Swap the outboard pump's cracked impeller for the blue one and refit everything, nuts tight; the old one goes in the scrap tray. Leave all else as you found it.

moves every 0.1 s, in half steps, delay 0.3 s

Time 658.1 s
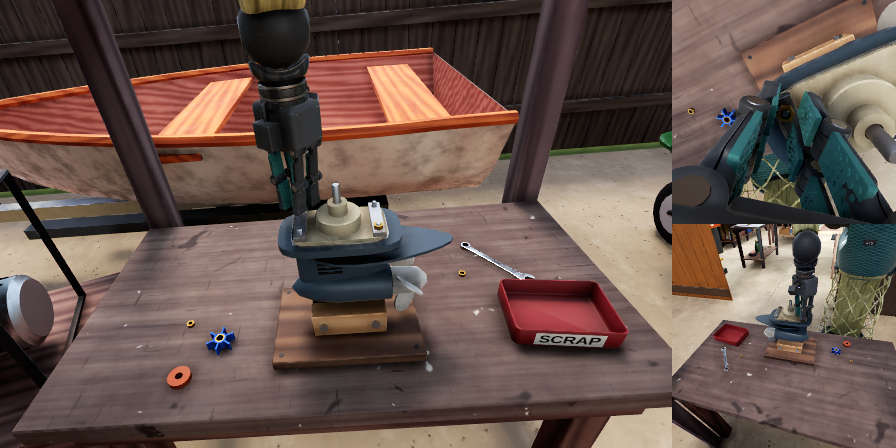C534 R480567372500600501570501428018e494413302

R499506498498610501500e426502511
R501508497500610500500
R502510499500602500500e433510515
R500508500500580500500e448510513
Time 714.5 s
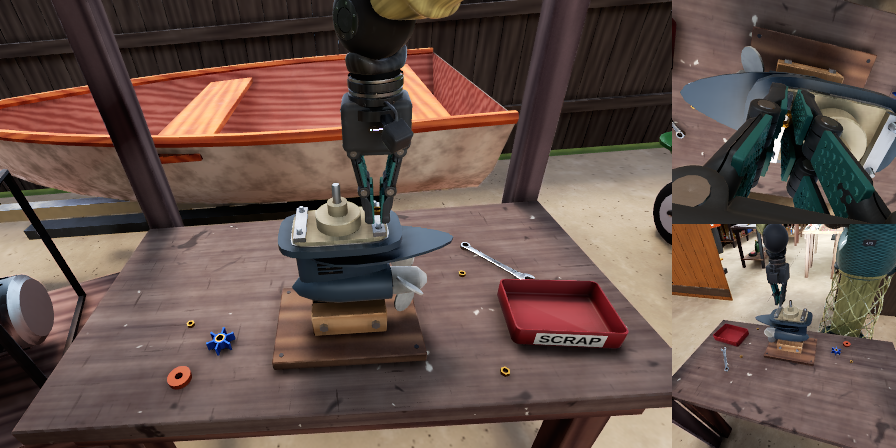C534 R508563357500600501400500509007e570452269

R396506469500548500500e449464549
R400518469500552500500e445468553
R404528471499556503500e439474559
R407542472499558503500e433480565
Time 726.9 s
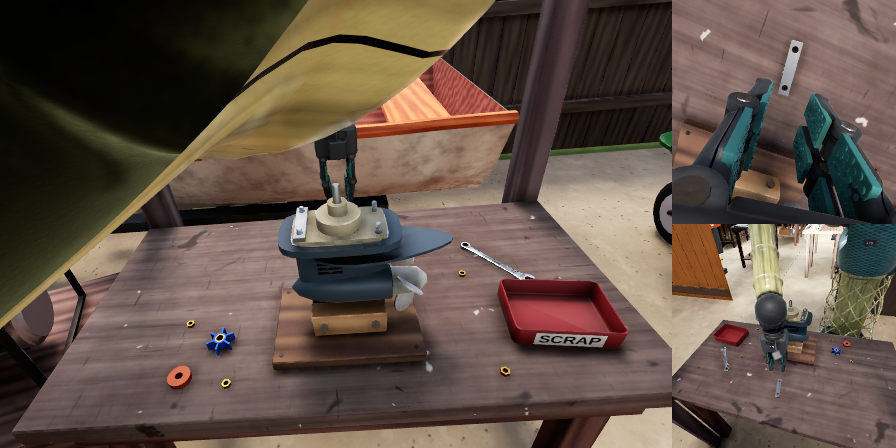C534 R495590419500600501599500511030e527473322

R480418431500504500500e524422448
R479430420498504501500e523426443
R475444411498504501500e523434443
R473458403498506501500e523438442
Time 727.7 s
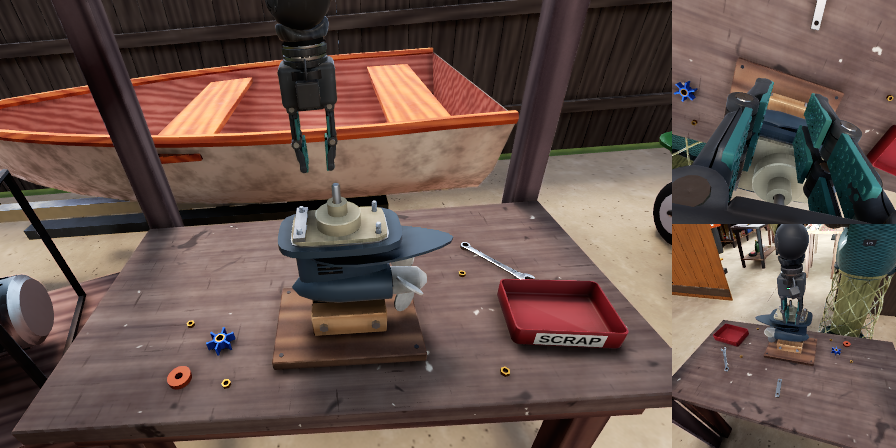C534 R487558388500600501600500504030e537440300

R482524435498502501500
R490528465
R495520487
R497510495
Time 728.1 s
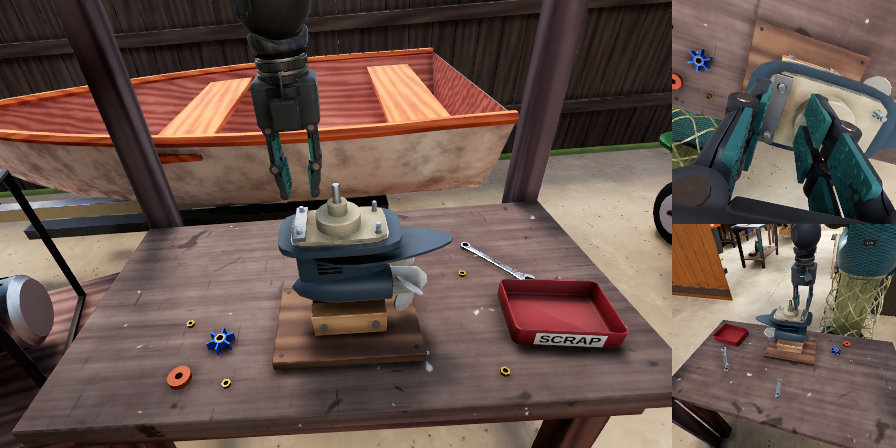C534 R482559367500600501600500502030e540431291

hold
hold
R498516501500500500491
R498534501
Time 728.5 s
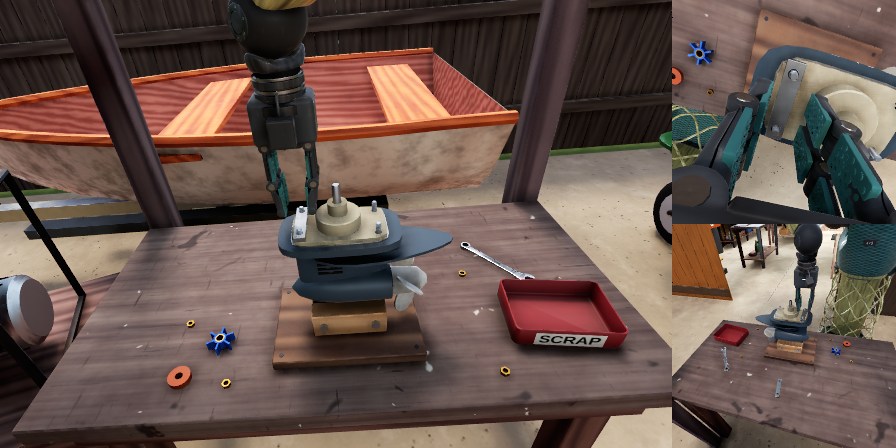C534 R481563364500600501600500502030e539431291

R500540500e499522519
R500536500500502500500
R502536499
R502536499
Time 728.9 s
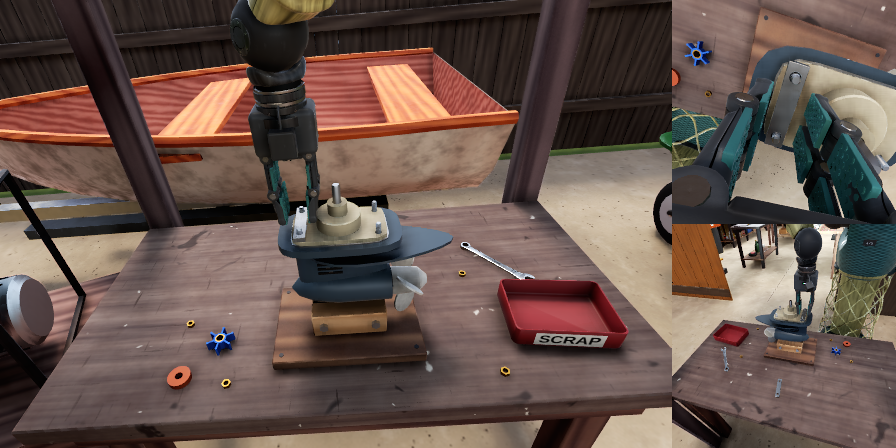C534 R481567365501600500600499501030e538432293

hold
R495534498499500510500
hold
hold
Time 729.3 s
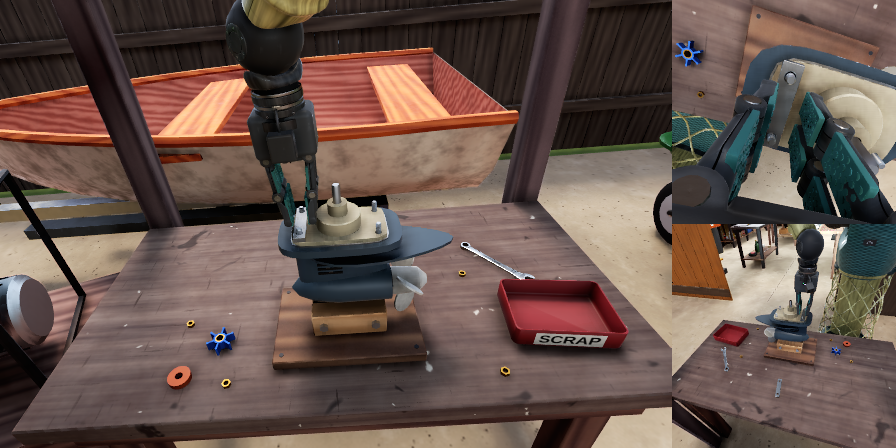C534 R481567365504600501600496501022e536431294

R495524498
R495514498
R495502498
R493494499
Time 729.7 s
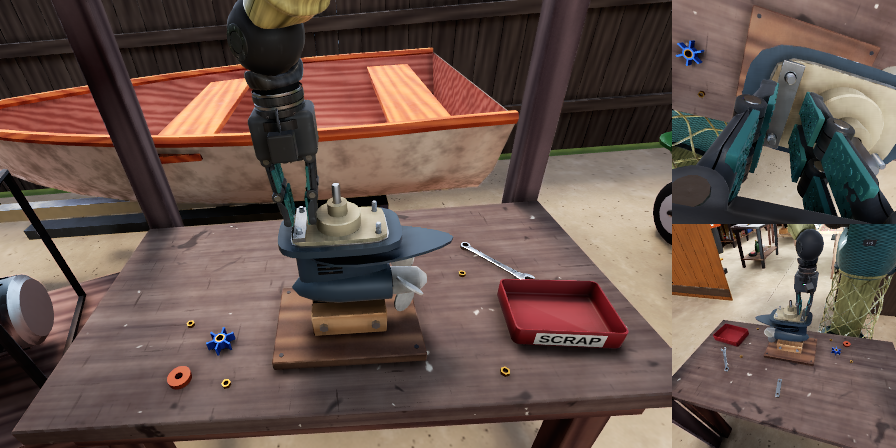C534 R481567365504600501600496501022e536432294

R496492500
hold
hold
hold
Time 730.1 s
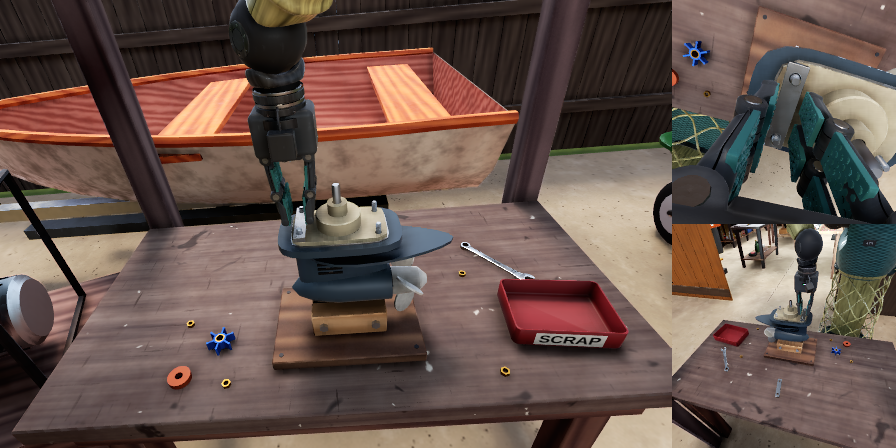C534 R480567365501600500600499501021e538432293

R500504500
R500508500
R500514500
R500520500e503512510
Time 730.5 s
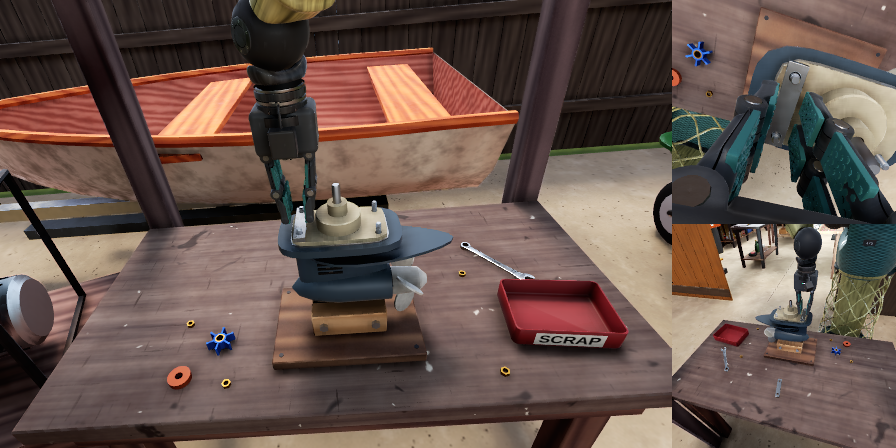C534 R481566365500600500600500501021e539432292

R500522500
R500518500
R500510500
hold
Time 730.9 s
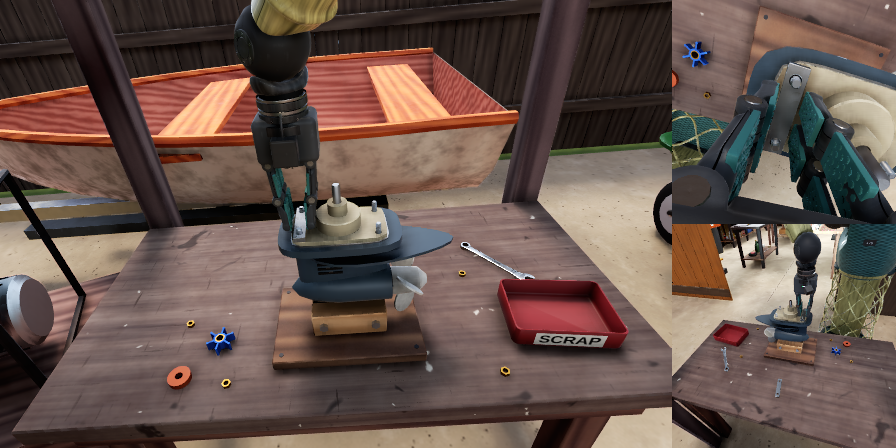C534 R481570364500600500600500501021e539434294

hold
R499502498500500500479
hold
hold
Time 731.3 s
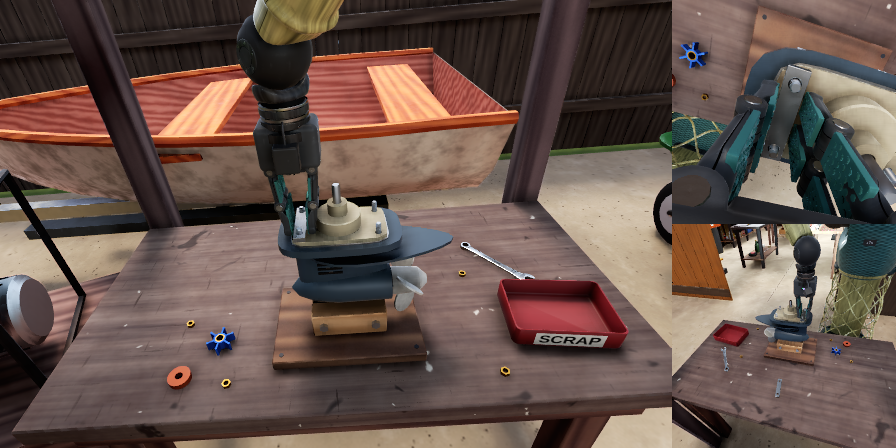C534 R481571365500600500600500501021e539435295

hold
hold
hold
R500488500
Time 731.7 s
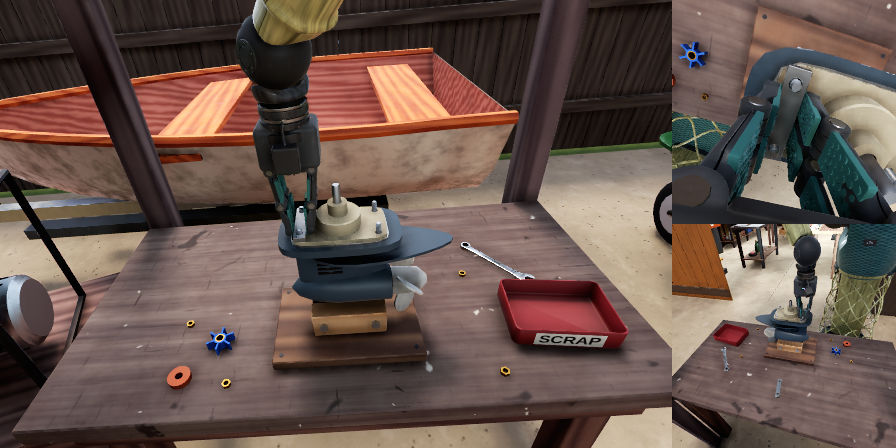C534 R481571364500600500600500501017e539435295

R500476500
R498464501
R497458502e505486481
R485458506e499488489
R469466515500498500500
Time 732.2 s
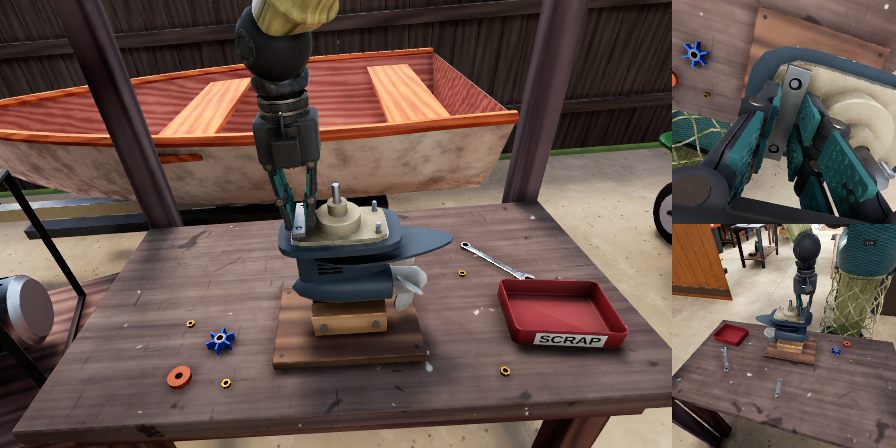C534 R481568364500600500600500501017e539433294

R447482527500496500500
R424498540500494500500e450508551
R413514546500492500500e439518564
R414530543500492500500e436524565
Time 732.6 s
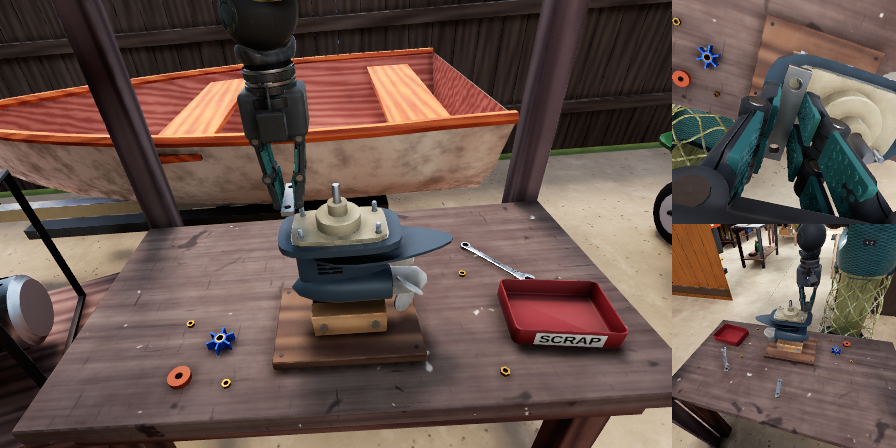C534 R477560367500600500600500502017e538430292

R419542540500492500500e437532565
R425552537501490502500e441540563
R432566533501490502500e446546560
R441578530503492501500e450554558
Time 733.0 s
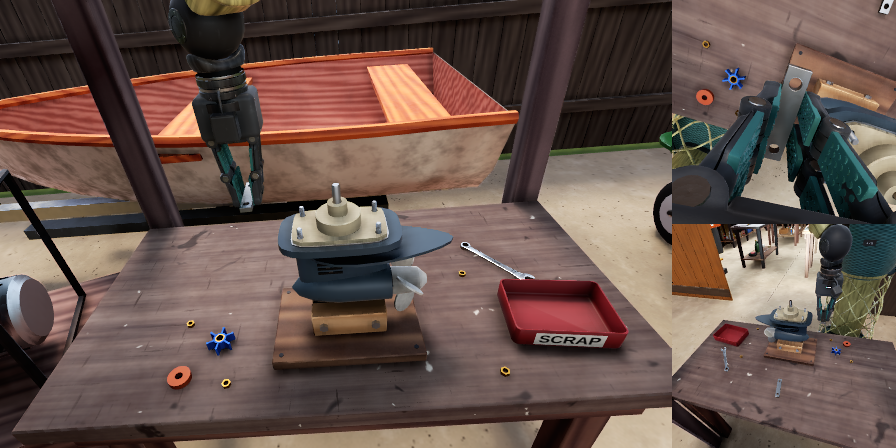C534 R458565376500600500600500508017e525433304

R452586524503492501500e455562555
R461592520501490502500e458562548
R469594515501490502500e463564544
R476596511502490499500e468568541
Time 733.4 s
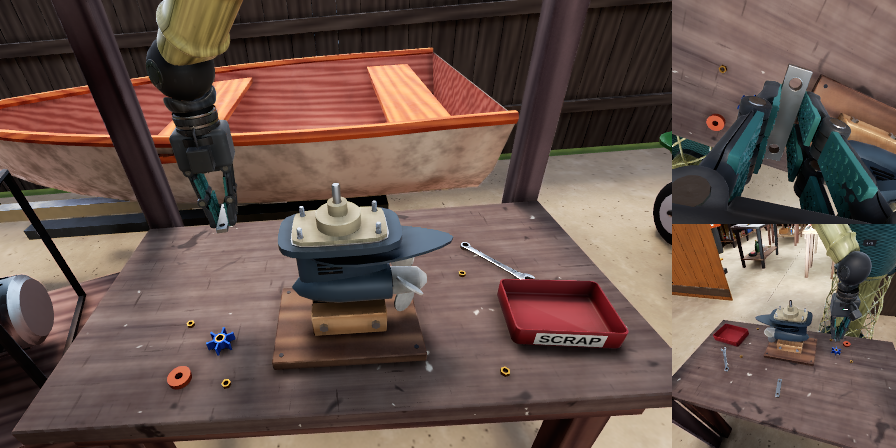C534 R444580383500600500599500514017e512444317

R482600508502492499500e470570537
R488602507503492501500e472568532
R493600504503492501500e476568527
R497590502500494500500e480564522
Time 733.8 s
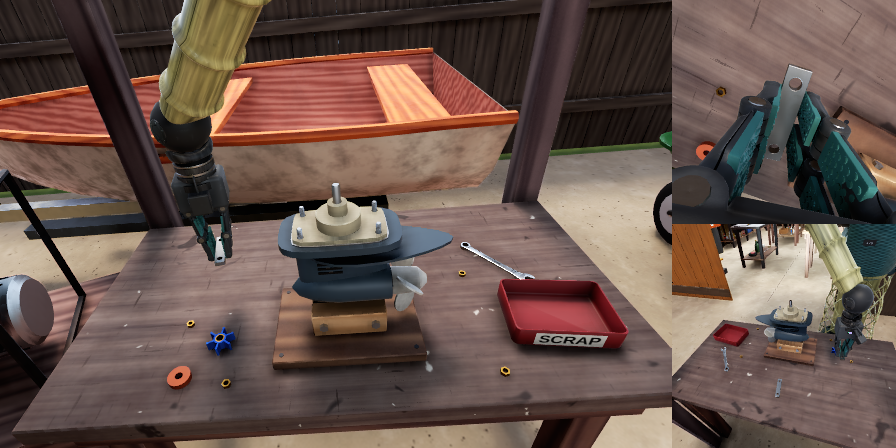C534 R438600386500600499598500522017e503458327

R498574501500496500500e485556518
R500552500e490536510
R501532497e492522507
R502518499e497514504
